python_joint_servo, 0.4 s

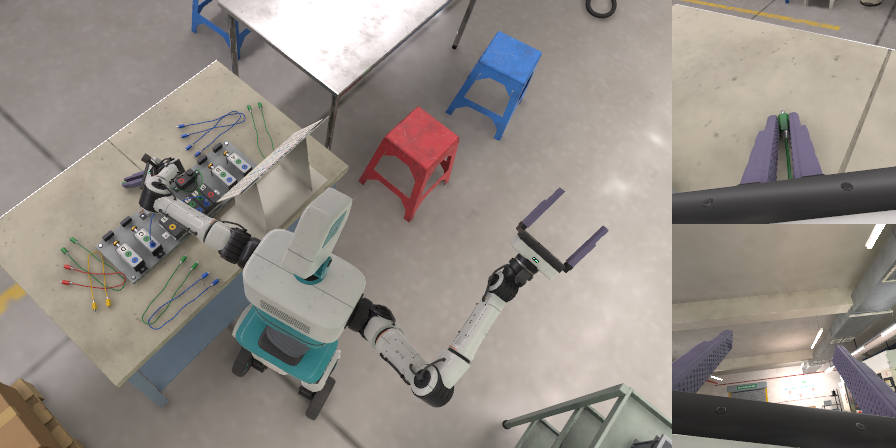R joints 38 144 -17 104 -16 -25 -14, 382 -536 860, 74 -25 62, -13 -96 -24, 128. L joints 23 89 -68 72 45 -66 -54, 185 843 17, -31 73 -61, 92 40 0, 14. Torso joints 388. Base. Camera -487 -209 1995, 43 12 -90, 47 -87 10
right.servo_j([0.669, 2.516, -0.305, 1.810, -0.274, -0.431, -0.241])
right.gripper.move(0.128)
left.servo_j([0.398, 1.550, -1.179, 1.260, 0.789, -1.151, -0.938])
left.gripper.move(0.014)
torso.move(0.388)
base.move(0.000, 0.000, 0.000)

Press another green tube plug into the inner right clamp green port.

right.servo_j([0.669, 2.513, -0.306, 1.809, -0.275, -0.430, -0.241])
left.servo_j([0.424, 1.612, -1.145, 1.299, 0.860, -1.209, -1.027])
left.gripper.move(0.000)
